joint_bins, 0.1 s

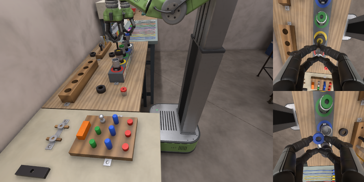R joints -16 -44 76 85 104 165 124, 360 -117 1036, 0 0 -100, 100 -6 0, 26, tips 18 -20 146, 18 21 146, -18 6 142, -18 -6 141. L joints -17 -45 90 74 64 -152 82, 394 101 1068, 7 -2 -100, -100 -2 -7, 5, tips 18 10 146, 18 -11 146, -18 -6 145, -18 6 146. Torso joints 833. Base. Camera 191 821 1304, 12 -76 -64, -99 -10 -7

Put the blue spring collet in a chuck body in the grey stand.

128 137 121 125 130 126 129 22 128 128 128 128 128 128 128 128 128 128 128 128 128 129 129 126 128 127 129 0 128 128 128 128 128 128 128 128 128 128 128 128 128 128 128 128
